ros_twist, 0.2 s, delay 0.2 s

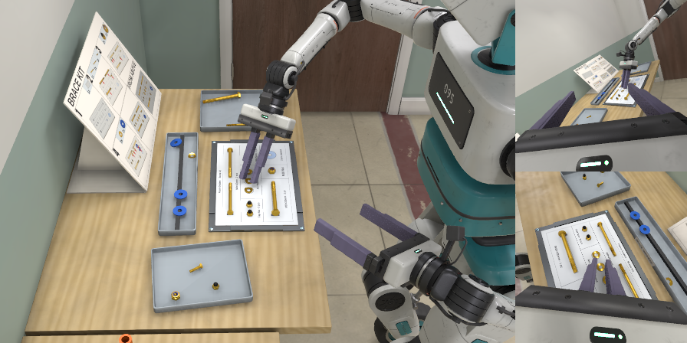R 510 -180 23, 34 49 -80, 83 -56 1, 19. L 364 163 214, 60 -80 -7, -77 -55 -33, 128. Camera 620 926 1017, -9 -75 -66, -100 10 2

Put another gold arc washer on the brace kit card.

right_twist: {linear: {x: 0.000, y: -0.003, z: 0.009}, angular: {x: 0.00, y: 0.00, z: 0.00}}
right_gripper: {position: 0.041}
left_twist: {linear: {x: 0.000, y: 0.000, z: 0.000}, angular: {x: 0.00, y: 0.00, z: 0.00}}
left_gripper: {position: 0.128}
